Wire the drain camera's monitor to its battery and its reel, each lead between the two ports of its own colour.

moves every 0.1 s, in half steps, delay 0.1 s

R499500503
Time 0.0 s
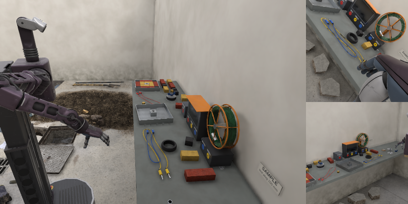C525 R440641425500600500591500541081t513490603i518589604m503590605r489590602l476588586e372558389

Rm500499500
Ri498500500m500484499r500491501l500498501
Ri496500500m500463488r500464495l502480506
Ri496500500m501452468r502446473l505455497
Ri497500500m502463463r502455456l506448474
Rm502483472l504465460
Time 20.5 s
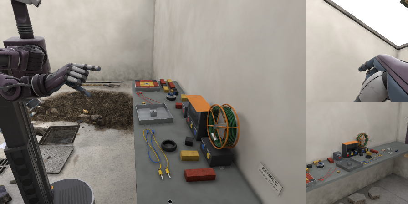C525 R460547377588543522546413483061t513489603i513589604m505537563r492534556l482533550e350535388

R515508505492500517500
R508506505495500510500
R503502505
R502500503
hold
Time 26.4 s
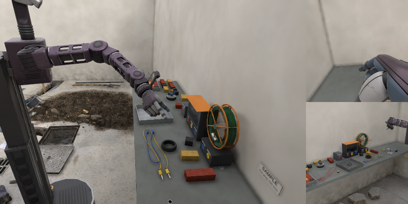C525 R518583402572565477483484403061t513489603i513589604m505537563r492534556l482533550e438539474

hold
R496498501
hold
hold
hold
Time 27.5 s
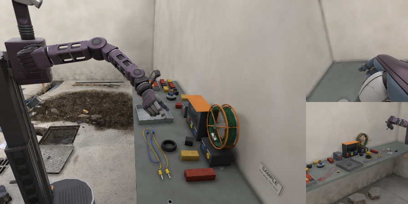C525 R517583401572566477483484403061t513489603i513589604m505537563r492534556l482533550e438539474

R477506520502498499500t500508501i500493501
R460516538503492501500t500512501i500489501
R446524556505480504500t500514501i500486501
R438530566506468506500t500512500i500487500
R434534567507460507500t500506500i500498500
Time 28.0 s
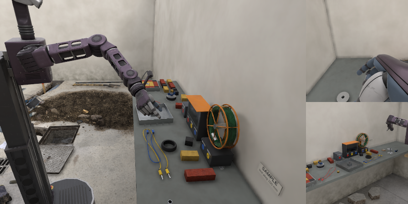C525 R508588412573567488496487401039t513504605i513574605m505537563r492534556l482533550e435535485

R433534562508456509500t500513500i500487500m500500498r500500499l500500499
R429534563509454511500t500505500i500495500m500500499r500499500e486462511
R424534563508454512500t501516498i501483498m500500499r500500499e488460500
R423532565505458508500t500499500i500501500m500500501r500500501l501500500e490462495
R425530561503468508500t500498500e490468492
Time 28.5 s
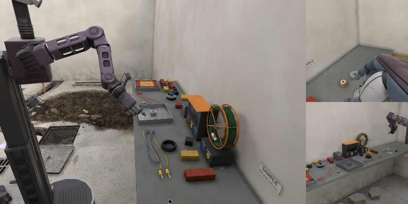C525 R488598431565573522537495407021t513516604i513562605m505537562r492534555l482533550e431526489

R435526554502480506500i499507501e490472495
R450520544e491478497
R472512527e495486496
Re499494496
R498500501
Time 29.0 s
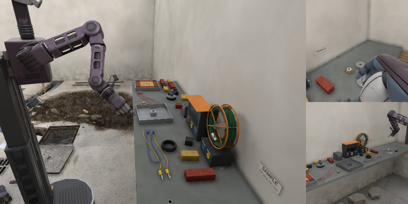C525 R480602438562574525542496409028t513512604i513567606m505537562r492534556l483533550e429522489

hold
hold
R497498502
B500499501
B501493511
B504483528
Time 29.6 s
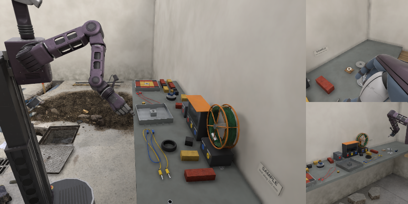C525 R480602439562574526543496410028t513512604i513567606m505537562r492534556l483533550e430522489

B507472545
B509465556
B510463561
B509466556
B507473545
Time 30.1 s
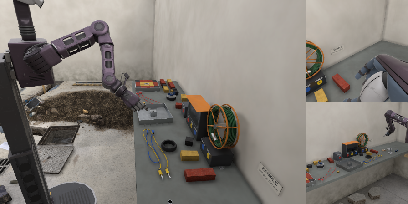C525 R499602453556574537558496419028t513512604i513567606m505537562r492534556l483533550e440522495

B504484527
B501492513
R488494500 B500490516
B500480533
B500469550
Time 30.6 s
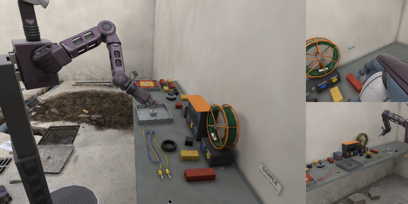C525 R504601464552574541566495425028t513512604i513567606m505537562r492534556l483533550e444522498

B499462559
B499461560
B500467553
B500476539
B500488520
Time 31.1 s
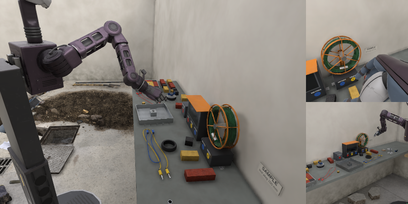C525 R518602480542574552580497440028t513512604i513567606m505537562r492534556l483533550e448522504

B499493513
B496488521
B493476539
B491466553
B491462560
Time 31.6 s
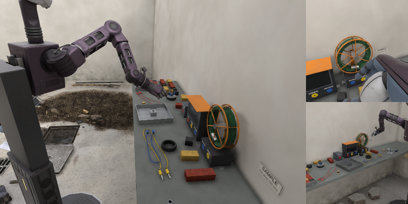C525 R519601493536574556586496450028t513512604i513567606m505537562r492534556l483533550e450522505

B491463558
B492469548
B495481531
B498492515
B496493514
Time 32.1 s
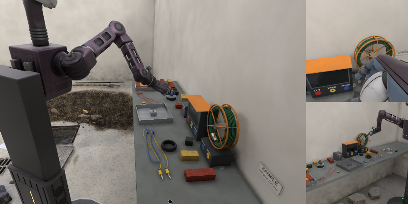C525 R523602504527574561593496463028t513512604i513567606m505537562r492534556l483533550e450522508

B490486528
B485475546
B482468557
B481466560
B482469556
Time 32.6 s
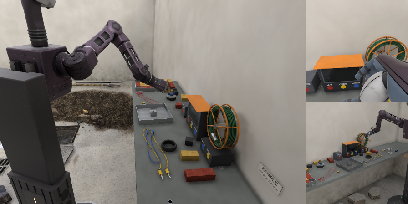C525 R520601515519574564597496477028t513512604i513567606m505537562r492534556l483533550e448522507

B486477542
B492487524
hold
hold
hold
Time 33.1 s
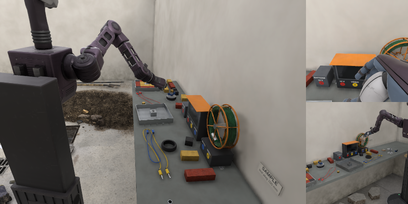C525 R517601522512574566599496487028t513512604i513567606m505537562r492534556l483533550e446522507

hold
hold
hold
hold
hold
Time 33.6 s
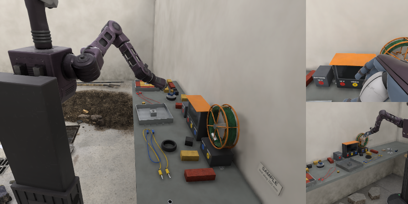C525 R518602522512574566599496487028t513512604i513567606m505537562r492534556l483533550e447522507

hold
hold
hold
R498504497
R496514498e502516499
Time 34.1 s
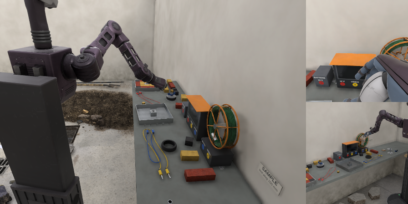C525 R518602522512574566599496487028t513512604i513567606m505537562r492534556l483533550e447522507

R497526499e502526499
R497534499e499536498
R497542499e501546502
R496554498e503556505
R497550499e502550503
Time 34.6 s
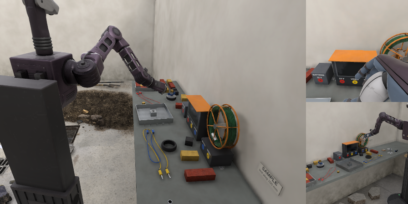C525 R518611522512574566599496487028t513512604i513567606m505537562r492534556l483533550e447532507

R497544499e503546501
R499540498e500542500
R498540497e500544500
R496544498e502546499
R496544498e502544499
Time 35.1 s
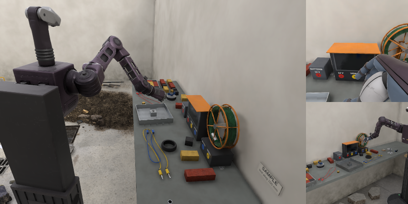C525 R518623522512574566599496487028t513512604i513567606m505537562r492534556l483533550e447544507

R497544499e502546499
R499544498e500546500
R497544499e502546499
R496544498e502544499
R496544498e503546501
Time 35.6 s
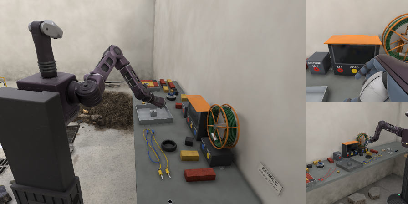C525 R517635522512574566599496487028t513512604i513567606m505537562r492534556l483533550e447556507

R499542498e501544502
R499538498e500540500
R497538499e502540499
R496538498e502540499
R497538499e502540499
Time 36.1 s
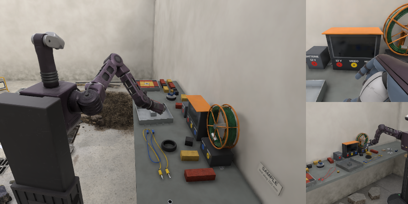C525 R517645522512574566599496487028t513512604i513567606m505537562r492534556l483533550e447567507

R499538498e502540499
R497536499e501538497
R497526499e499528496
R497514499e499516496
hold
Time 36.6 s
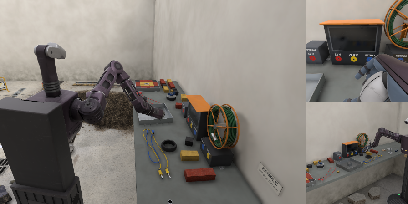C525 R517654522512574566599496487028t513512604i513567606m505537562r492534556l483533550e447574507

hold
hold
hold
R471510488500496500500e502496499
R441522479498492501500e501494497
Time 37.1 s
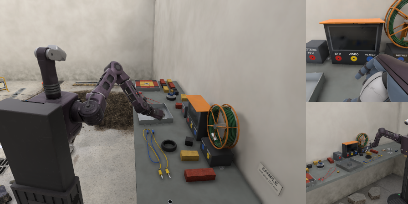C525 R516655521511574566599496488028t513512604i513567606m505537562r492534556l483533550e447574506

R419542474498484504500e508508502
R415562476496474505500e513536513
R434576483496474505500e518564520
R457582492496478505500e514580522
R478570500499486503500e501580521
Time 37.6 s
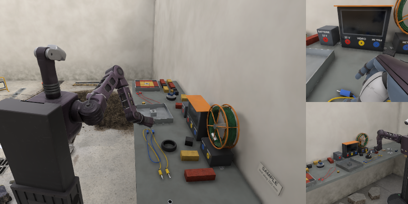C525 R499671517497577564600499506028t513512604i513567606m505537562r492534556l483533550e449585510

R489552502e494564516
R495528503500498500500e495534508
Re501510502
hold
hold
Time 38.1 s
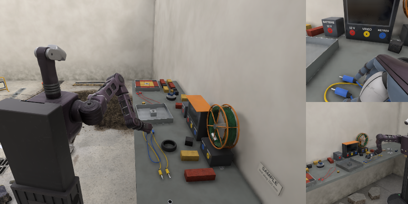C525 R497678518494577564600500509028t513512604i513567606m505537562r492534556l483533550e448593512

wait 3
R500500500
hold
hold
R499498498
hold
hold
R499514513t500506500i500495500e491518504
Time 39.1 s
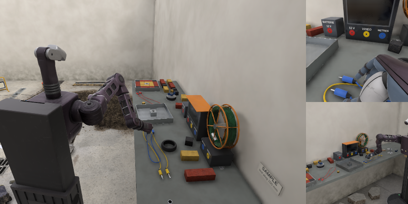C525 R498678518494577564600500509028t513512604i513567606m505537562r492534556l483533550e449593512

R501530528500498500500e485532507
R501542535i500495500e481548508
R501544531t500501500i500497500e483546506
R500540519t500511498i501488498m500500499r500500499
R499532510t500502500i500497500m500499500
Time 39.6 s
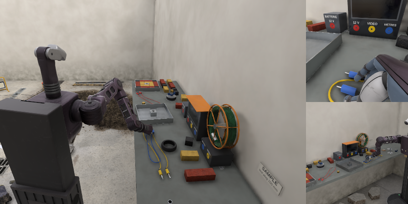C525 R498688525494577564600500510017t513519604i513560605m505537562r492534556l483533550e445603513

R498520501t501515497i502485496m500500499r500500498l500500499
R497506499t500497501i500503501m500500501r500500501l500499500
Ri499504501r500500501
Rt499492501r500500501l500500501
Rt499494501
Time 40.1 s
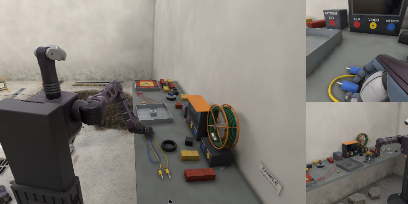C525 R498690525494577564600500510013t513521604i513558606m505537563r492534556l482532550e445605513

R499502498
R499504498
R497506499t499498500i500502500
hold
Rt498499500
hold
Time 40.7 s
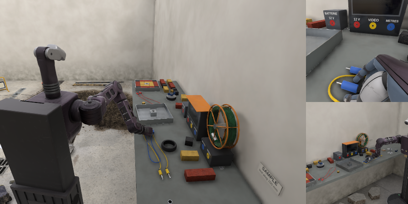C525 R498691525494576564600500510016t514519605i513559605m505537563r492534556l482533550e445606513

Ri499502500
R498504501t498504500i499496500
R498502501t498505500
R498500501500500500500t499505500i500495500
R497500499t499506500i500494500
Rt499505500i500494500
Rt499505500i500494500
Rt499506500i501493500
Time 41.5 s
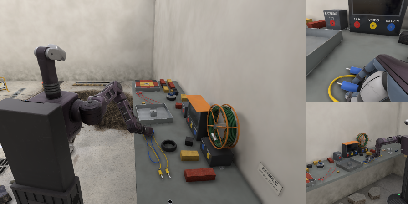C525 R499690525494576564600500510007t513525605i513552606m505537563r492534556l482533550e445606513

Rt499504499i500497499
R497500499t500507497i501492497m500500499r500500499l500500499
Rt500513495i502486494m500500497r500500498l500500498
Rt501515494i503484494r500500497
Rt500510497i501491497m500500497l501500498
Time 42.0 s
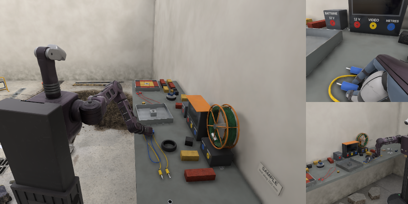C525 R498690525494576564600500510004t513527604i513549605m505537561r492534555l482533549e445606513

R499492498t500508498i501493498m500500497r500500497l501500498
R499482498
R499464498m500500497r500500498l500500498e502466499
R499442498r500500498l500500498e511436495
R507422493500508500500e514412489
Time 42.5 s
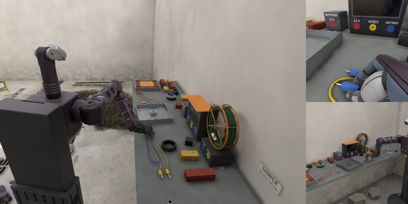C525 R499686525494577564600500510004t513527604i513550606m505537557r492533551l482533546e445599513

R522404483501522497500m500500498r500501498l500501498e511394481
R539410468501538497500e508402476
R559426455499546496500e509428477
R571452447499550496500t502510497i502490497m500500498r499501499l500501499e510464486
R576472448499552496500t502512496i502489496e508490495
